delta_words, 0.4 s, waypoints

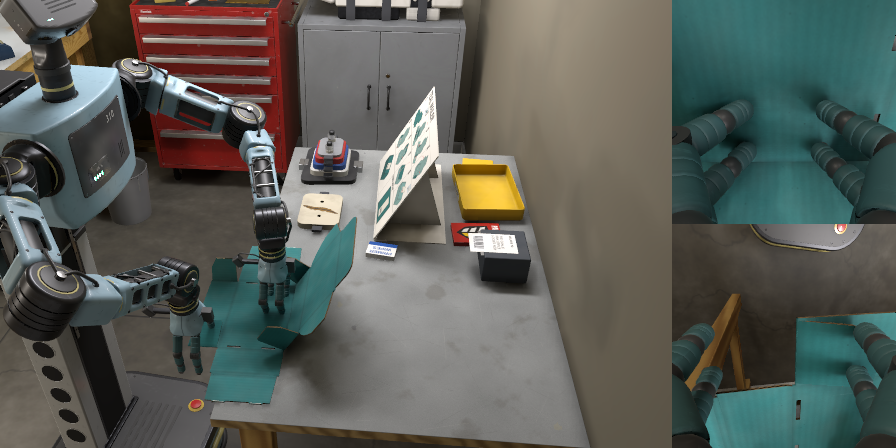R -308 1007 981, 2 99 14, 8 -14 99, 100, tips 19 -58 131, 19 58 131, -19 59 131, -19 -59 131. L -148 1010 1126, 0 100 0, 10 0 100, 44, tips 19 30 130, 19 -30 130, -19 -30 130, -19 30 130. Base. Camera 1826, 0 58 82, 100 1 0

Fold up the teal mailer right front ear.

R left 10 up 6 near 1 tipnear 1 tipleft 1i500500499m500499500r500501500 L down 8 away 2 tipaway 0 open 10t500504501i500496501m500496501r500505501 B500500500
